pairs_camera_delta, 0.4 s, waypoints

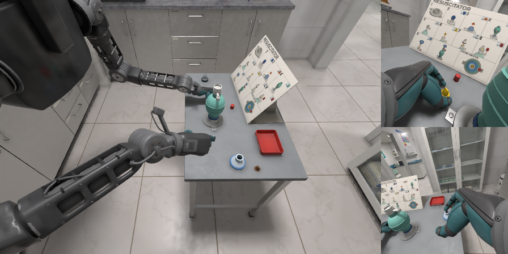R 33 30 612, 15 -8 99, 98 17 -13, 31, tips 15 15 125, 15 78 125, 7 44 74, -10 41 66. L 155 -125 1040, 54 83 17, -71 55 -44, 20, tips 15 -22 124, 15 -71 126, 6 -43 74, -10 -40 66. Base. Camera 748, 0 -63 -78

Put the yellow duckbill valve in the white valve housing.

R: position x=+0 y=+1 z=+0 grip=-1 thumb thumb_x=+0 thumb_y=-1 thumb_z=+0 index index_x=+0 index_y=+0 index_z=+0 middle middle_x=-1 middle_y=+0 middle_z=-1 ring ring_x=+0 ring_y=+0 ring_z=+0 | L: position x=-2 y=+1 z=+0 grip=-9 thumb thumb_x=+0 thumb_y=-6 thumb_z=+0 index index_x=+0 index_y=+6 index_z=+0 middle middle_x=+0 middle_y=+0 middle_z=+0 ring ring_x=+0 ring_y=+0 ring_z=+0 | base forward=+0 left=+0 turn_left=+0.0
